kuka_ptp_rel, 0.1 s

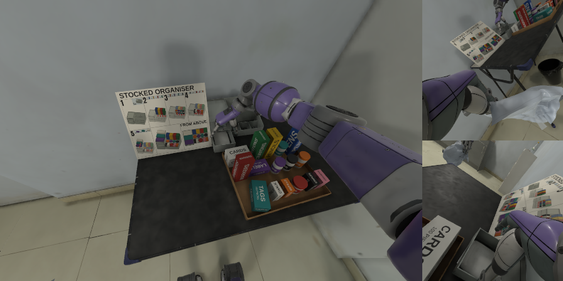R joints 90 27 -71 46 107 -74 -82, 585 -155 837, -4 -1 -100, 0 100 -1, 72, tips 15 -12 123, 15 106 123, 6 44 74, -10 40 66. L joints -34 20 54 108 104 -67 -84, 149 433 804, 18 -10 -98, -85 49 -21, 0, tips 12 -43 125, 25 -47 125, 6 -53 127, -10 -43 56. Torso joints 440. Base. Head -11 50. Camera 159 -14 1319, 63 -12 -77, -18 -98 0

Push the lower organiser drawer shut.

R: PTP_REL {A1 -0.74, A2 2.87, A3 -0.46, A4 3.55, A5 0.77, A6 0.41, A7 -0.54}
R: GRIP(69.0)
L: PTP_REL {A1 0.11, A2 0.12, A3 -0.10, A4 -0.25, A5 -0.03, A6 -0.02, A7 -0.05}
